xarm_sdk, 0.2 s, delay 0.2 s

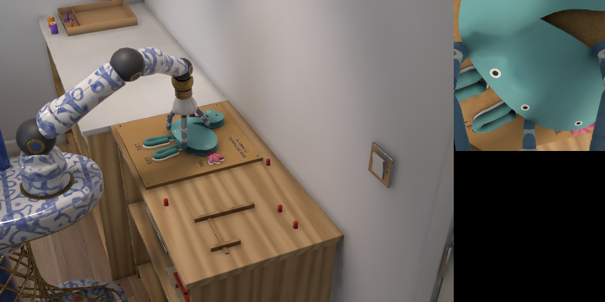R 568 169 45, 1 -2 -100, 58 -82 2, 142, tips 0 -81 146, 73 42 145, -71 40 146. Base. Camera 45 -1510 1151, 31 77 -56, 92 -38 -2
arm.set_servo_cartesian([567.6, 169.0, 45.0, 178.7, 0.3, 35.2])
arm.set_gripper_position(850)
arm.move_thumb(0.0, -81.3, 146.0)
arm.move_index(72.9, 42.0, 145.1)
arm.move_middle(-70.8, 40.5, 146.2)
base.move(0.0, 0.0, 0.0)

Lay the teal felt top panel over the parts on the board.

arm.set_servo_cartesian([567.9, 169.3, 32.2, 178.6, 0.3, 35.2])
arm.set_gripper_position(798)
arm.move_thumb(2.0, -79.7, 146.0)
arm.move_index(57.3, 36.5, 150.1)
arm.move_middle(-58.9, 39.8, 149.4)
